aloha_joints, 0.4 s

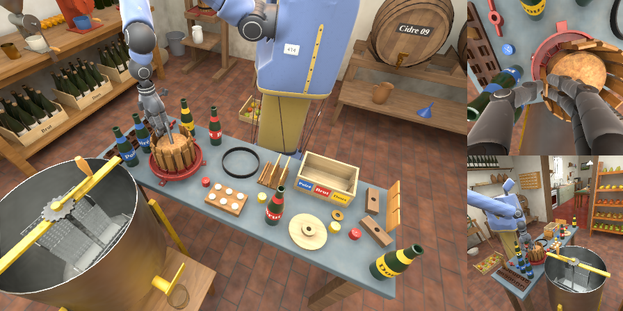R joints -16 124 -1 122 -54 17 73, 563 -568 178, 4 1 -100, 51 86 3, 3, tips 0 -13 177, 15 12 178, -15 13 178. Torso joints 610. Base. Camera 1216 -145 824, -65 -10 -75, -17 99 1
[-0.280, 2.168, -0.013, 2.123, -0.950, 0.290, 1.276, 0.02, 0.000, -0.013, 0.177, 0.015, 0.012, 0.178, -0.015, 0.013, 0.178, 0.610, 0.000, 0.000, 0.000]

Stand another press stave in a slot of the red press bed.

[-0.280, 2.168, -0.013, 2.123, -0.950, 0.290, 1.276, 0.02, 0.000, -0.015, 0.177, 0.015, 0.012, 0.178, -0.015, 0.014, 0.178, 0.610, 0.000, 0.000, 0.000]
